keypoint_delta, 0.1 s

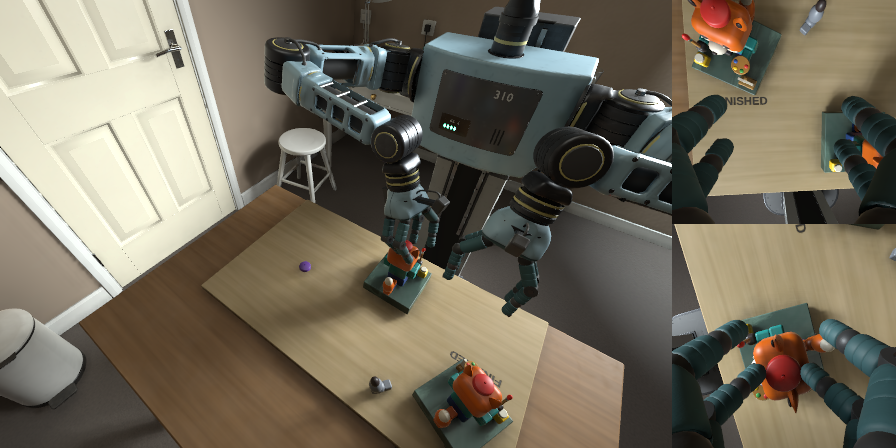R 159 472 407, 24 92 -29, -78 0 -63, 49, tips 19 -33 131, 19 33 131, -19 21 130, -19 -22 130. L 237 418 281, -28 93 -25, -79 -7 61, 80, tips 19 48 131, 19 -48 131, -19 -48 131, -19 48 131. Base. Camera 650, 1 71 70, 100 -1 0

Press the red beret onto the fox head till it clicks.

R501495501508500508489500493t500492500i500508500m500511500r500490500 L500500500504501497497500503t500500500i500501500m500499500r500500500 B500500500
